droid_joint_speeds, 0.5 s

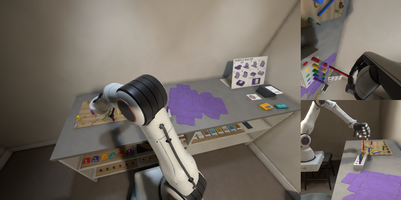R joints -36 26 106 -113 110 16, 573 39 1020, -17 -96 -21, 98 -18 2, 0, tips 24 54 154, 26 77 156, 10 63 91, -14 60 82, -31 59 75. Torso joints 448. Base. Camera 21 138 1519, 70 -17 -69, -24 -97 0

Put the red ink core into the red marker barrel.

[0.00, 0.04, 0.00, 0.00, -0.01, 0.02, 1.00, 0.000, 0.000, 0.000, 0.000, 0.000, 0.000, 0.000, 0.000, 0.000, 0.000, 0.000, 0.000, 0.000, 0.000, 0.000, 0.000, 0.000, 0.000, 0.000]
